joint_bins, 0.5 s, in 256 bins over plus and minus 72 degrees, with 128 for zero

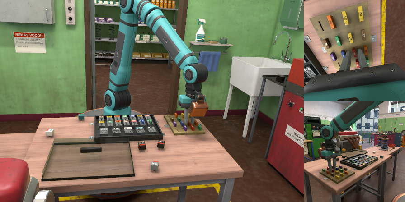R joints -2 7 117 0 56 28, 660 19 38, 0 0 -100, 44 90 0, 22. Camera 1367 -802 532, -72 60 -36, 62 78 7

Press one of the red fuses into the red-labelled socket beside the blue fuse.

128 128 128 128 128 128 51
